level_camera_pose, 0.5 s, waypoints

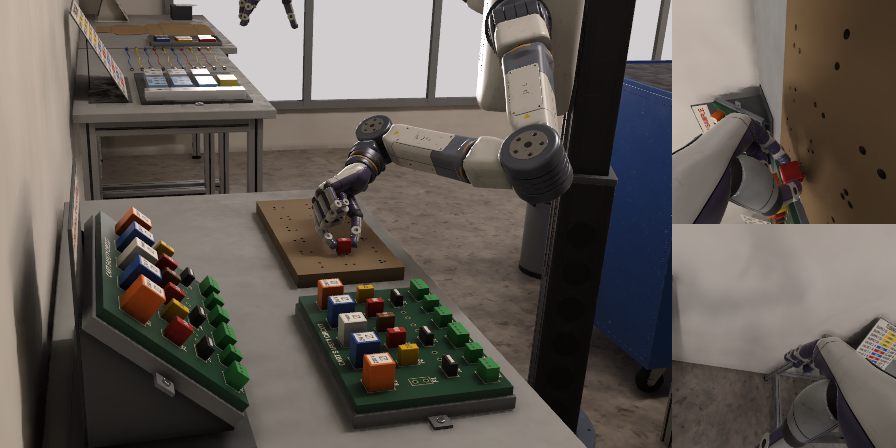R -144 227 1930, 0 100 0, -99 0 17, 96, tips 15 -12 123, 21 106 124, 4 106 125, -13 107 122, -28 104 102. L 29 511 1310, 21 62 -75, 97 -1 26, 10, tips 16 -28 125, 15 -63 126, 7 -44 65, -10 -42 57, -21 -41 52. Base. Camera 554, 1 35 94, 100 -4 0
R464557733500600500401500517096t500500500i500500500m500500500r500500500l500500500 L507628578521562425597499526010t500500500i500500500m500500500r500500500l500500500 B500500500

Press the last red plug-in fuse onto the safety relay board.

L507629578521562425597499526000t501493499i501507499r500500499l500499499
